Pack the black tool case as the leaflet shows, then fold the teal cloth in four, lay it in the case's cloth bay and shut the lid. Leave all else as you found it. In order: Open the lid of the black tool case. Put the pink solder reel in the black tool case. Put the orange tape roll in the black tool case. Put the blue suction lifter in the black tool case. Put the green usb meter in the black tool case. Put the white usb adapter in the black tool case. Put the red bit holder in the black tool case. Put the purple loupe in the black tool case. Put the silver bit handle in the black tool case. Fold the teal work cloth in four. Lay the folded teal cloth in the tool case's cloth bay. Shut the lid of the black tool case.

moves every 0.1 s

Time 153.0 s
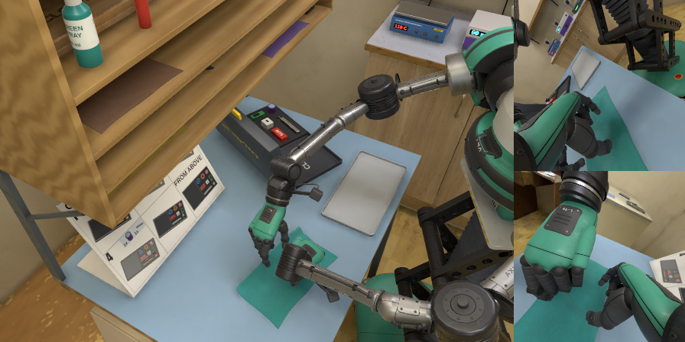C545 R513744416518597486437500422035t515512624i515581626m507543574r490541566l478539559e581680496 L529743402483597514437500423035t515487624i515418626m506456574r490460566l479461559e583669335

hold
hold
R500501500 L500501500
R498508502 L499508501
R497516504 L499516502500501500500
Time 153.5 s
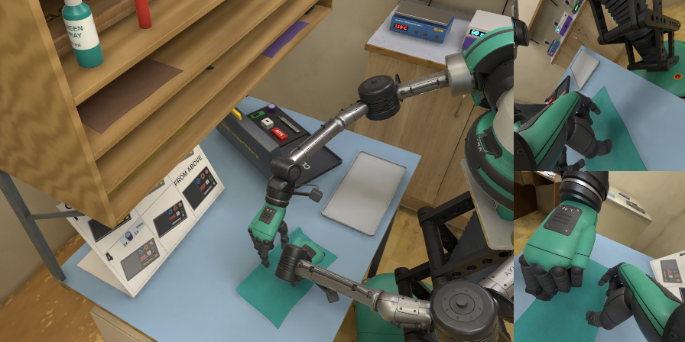C545 R513746416518597486437500422035t515512624i515581626m507543574r490541566l478539559e581681495 L529744402483598514437500423035t515487624i515418626m506456574r490460566l479461559e582670335

R497519505 L499518502
R497518504 L498517502
R499512502 L498512502
R501507500 L500507501
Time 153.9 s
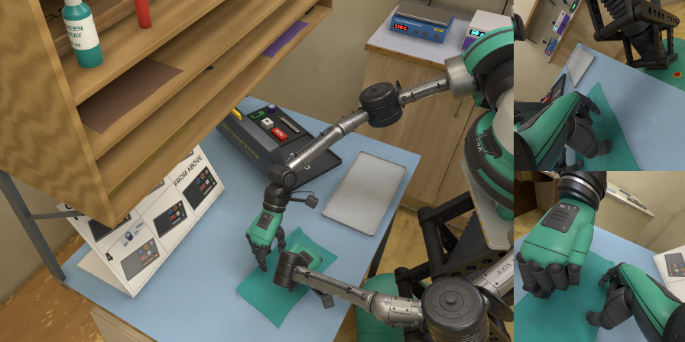C545 R512753418518597486437500423035t515512624i515581626m507543574r490541566l478539559e582684492 L528752403483598514436500423035t515487624i515419626m506456574r490460566l479461559e581674339

R501505500 L500504500
R500504500500501500500
hold
Rt500501500 Lt501500500
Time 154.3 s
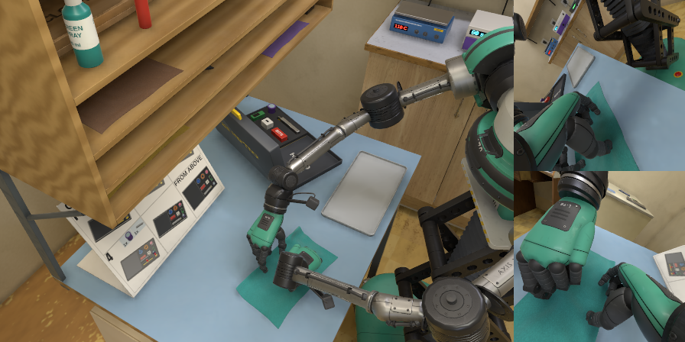C545 R512754418517597486436500423035t515512624i515581626m507543574r490541566l478539559e583684492 L528752403483597515436501423035t515488624i515419625m506456574r490460566l479461559e581674339

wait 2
Rt500505500i500495500 Lt500495500i500505500
L500503500
hold
Rt500505500i500495500 L499503499499500500500t501496500i501505500
